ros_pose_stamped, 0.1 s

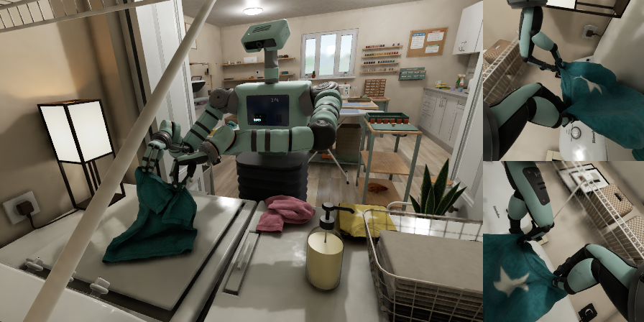R 594 -208 222, 70 2 -71, 64 41 64, 0, tips 13 29 104, 19 40 105, 4 39 106. L 594 -108 185, 69 2 -72, -47 77 -43, 0, tips 13 -33 105, 18 -44 106, 2 -41 106. Base. Camera 1065 296 470, -86 -38 -35, -38 92 -6
right_pose: {position: {x: 0.5937, y: -0.2081, z: 0.2217}, orientation: {x: 0.498, y: 0.780, z: 0.213, w: 0.313}}
right_gripper: {position: 0.0000}
right_thumb: {thumb_x: 0.0133, thumb_y: 0.0288, thumb_z: 0.1042}
right_index: {index_x: 0.0187, index_y: 0.0400, index_z: 0.1048}
right_middle: {middle_x: 0.0039, middle_y: 0.0389, middle_z: 0.1055}
left_pose: {position: {x: 0.5945, y: -0.1076, z: 0.1847}, orientation: {x: -0.317, y: 0.871, z: -0.118, w: 0.355}}
left_gripper: {position: 0.0000}
left_thumb: {thumb_x: 0.0134, thumb_y: -0.0329, thumb_z: 0.1052}
left_index: {index_x: 0.0178, index_y: -0.0440, index_z: 0.1061}
left_middle: {middle_x: 0.0024, middle_y: -0.0413, middle_z: 0.1063}
base: {forward: 0.0000, left: 0.0000, turn_left: 0.000}

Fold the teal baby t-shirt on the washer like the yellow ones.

right_pose: {position: {x: 0.5699, y: -0.2091, z: 0.2041}, orientation: {x: 0.494, y: 0.780, z: 0.220, w: 0.314}}
right_thumb: {thumb_x: 0.0159, thumb_y: 0.0516, thumb_z: 0.0941}
right_index: {index_x: 0.0153, index_y: 0.0234, index_z: 0.0968}
right_middle: {middle_x: 0.0043, middle_y: 0.0304, middle_z: 0.1000}
left_pose: {position: {x: 0.5742, y: -0.1075, z: 0.1663}, orientation: {x: -0.319, y: 0.867, z: -0.117, w: 0.365}}
left_thumb: {thumb_x: 0.0158, thumb_y: -0.0600, thumb_z: 0.0920}
left_index: {index_x: 0.0158, index_y: -0.0245, index_z: 0.0969}
left_middle: {middle_x: 0.0047, middle_y: -0.0303, middle_z: 0.1005}
base: {forward: 0.0000, left: 0.0001, turn_left: 0.000}
